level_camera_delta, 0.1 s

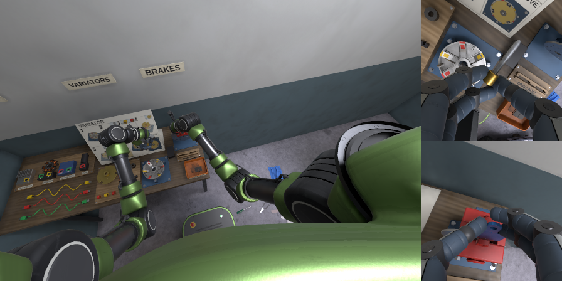R -187 707 536, -16 65 74, 82 -33 46, 7, tips 0 -14 144, 12 7 145, -12 15 147. L -334 710 380, -4 99 13, 72 -7 69, 0, tips 0 9 145, 12 -12 148, -12 -1 144. Base. Camera 951, 0 87 50, 100 0 0

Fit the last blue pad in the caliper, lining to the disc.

R500511499500500498493t500505498i500500500m500492497 L500500500500500500500t500491496i500516492m500502499 B500500500
